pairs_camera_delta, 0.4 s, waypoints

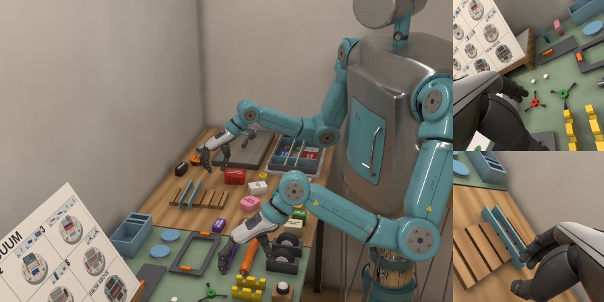R -35 57 1762, -2 90 43, -99 4 -13, 28, tips 15 25 124, 24 68 126, 7 68 125. L 50 262 1223, 3 90 43, 98 -12 18, 96, tips 15 12 123, 21 -106 124, 4 -106 125. Base. Camera 1668, -3 -90 -43

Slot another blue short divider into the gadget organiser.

R: position x=-105 y=+56 z=-74 rotation rx=-0.1 ry=+17.1 rz=+8.7 grip=+1 thumb thumb_x=+0 thumb_y=-1 thumb_z=+0 index index_x=+0 index_y=+0 index_z=+0 middle middle_x=+0 middle_y=+1 middle_z=+0 | L: position x=+0 y=+0 z=+0 rotation rx=+0.1 ry=+0.0 rz=+0.0 | base forward=+0 left=+0 turn_left=+0.0
